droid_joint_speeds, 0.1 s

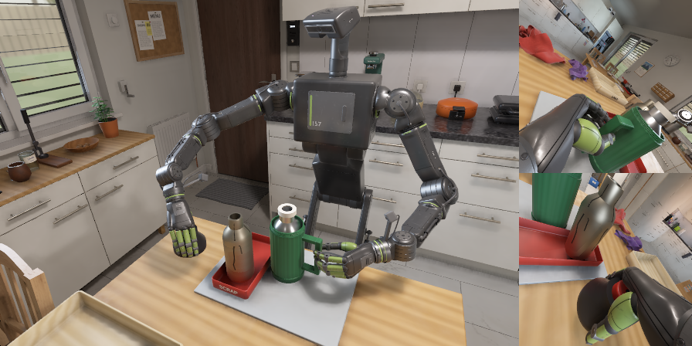R joints 64 48 -74 65 102 -51 -46, 583 -296 89, -1 0 -100, 64 77 0, 96, tips 15 -10 124, 21 105 125, 4 103 125, -13 99 122, -28 97 106. L joints 14 32 -24 86 119 -37 -2, 501 102 129, -4 -99 -14, -100 4 0, 16, tips 15 -31 124, 20 -62 125, 4 -62 125, -13 -62 122, -27 -59 110. Torso joints 460. Base. Camera 1141 280 703, -78 -43 -45, -46 88 -5

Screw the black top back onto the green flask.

[0.30, 0.14, 0.09, 0.30, -0.10, -0.34, 0.31, 0.12, 0.000, 0.000, 0.000, 0.000, 0.000, 0.000, 0.000, 0.000, 0.000, 0.000, 0.000, 0.000, 0.000, 0.000, 0.000, 0.00, 0.00, 0.00, 0.00, 0.00, 0.00, 0.00, 0.99, 0.000, 0.000, 0.000, 0.000, 0.000, 0.000, 0.000, 0.000, 0.000, 0.000, 0.000, 0.000, 0.000, 0.000, 0.000, 0.000, 0.000, 0.000, 0.00]
